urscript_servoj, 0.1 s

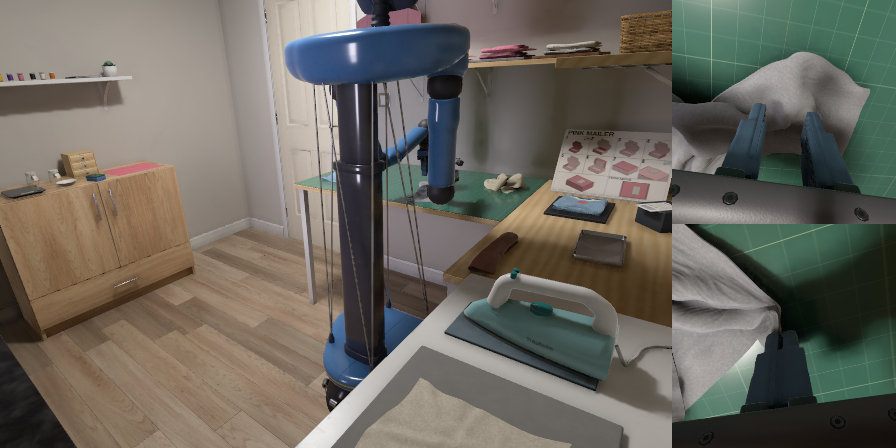R joints -23 -5 120 -3 -109 -153, 392 -95 833, 12 0 -99, -9 -100 -1, 2. L joints -16 22 96 -2 -113 -75, 549 90 887, 9 0 -100, 100 0 9, 32. Torso joints 653. Base. Camera -1204 -838 1380, 70 62 -36, 64 -76 -6
servoj([-0.4016, -0.0835, 2.0961, -0.0489, -1.9023, -2.6695]) # right
rq_move(249) # right
servoj([-0.2721, 0.3799, 1.6802, -0.0262, -1.9766, -1.3128]) # left
rq_move(167) # left
set_torso([0.653])
set_base([0.000, 0.000, 0.0000])

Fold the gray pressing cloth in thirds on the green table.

servoj([-0.4010, -0.0836, 2.0923, -0.0485, -1.8995, -2.6697]) # right
rq_move(240) # right
servoj([-0.2789, 0.3967, 1.6437, -0.0266, -1.9576, -1.3057]) # left
set_base([0.000, 0.000, -0.0001])
